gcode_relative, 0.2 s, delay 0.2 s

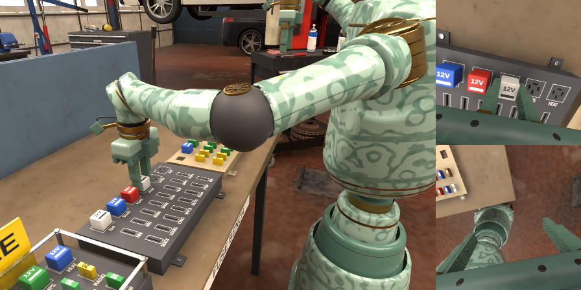R 329 -242 300, 0 0 -100, 0 -100 0, 110. L 548 371 60, 1 0 -100, 0 -100 0, 27. Base. Camera 172 838 427, 33 -84 -43, -93 -36 -1

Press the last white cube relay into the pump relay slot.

T2 G91 G1 X0.1 Y0.0 Z5.1 A0.0 B0.0 C0.0 S0.0
